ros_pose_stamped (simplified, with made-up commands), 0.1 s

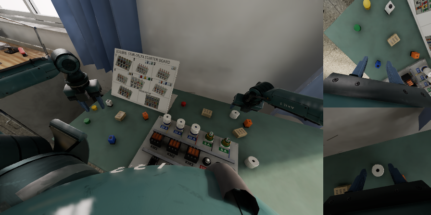R 681 -165 69, 44 0 -90, -1 -100 0, 62. L 302 448 171, 2 -1 -100, 65 -76 2, 52. Base. Head 25 47. Camera 102 34 551, 62 29 -73, 42 -91 0
right_pose: {position: {x: 0.6805, y: -0.1647, z: 0.0689}, orientation: {x: -0.974, y: 0.004, z: -0.226, w: 0.000}}
right_gripper: {position: 0.0618}
left_pose: {position: {x: 0.3022, y: 0.4483, z: 0.1709}, orientation: {x: 0.937, y: 0.349, z: 0.006, w: 0.008}}
left_gripper: {position: 0.0522}
base: {forward: 0.0000, left: 0.0000, turn_left: 0.000}
head: {pan: 0.435, tilt: 0.820}

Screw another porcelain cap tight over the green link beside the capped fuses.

right_pose: {position: {x: 0.6801, y: -0.1638, z: 0.0569}, orientation: {x: -0.974, y: 0.004, z: -0.226, w: 0.000}}
right_gripper: {position: 0.0518}
left_pose: {position: {x: 0.3022, y: 0.4482, z: 0.1710}, orientation: {x: 0.937, y: 0.349, z: 0.006, w: 0.008}}
base: {forward: 0.0000, left: 0.0001, turn_left: 0.000}
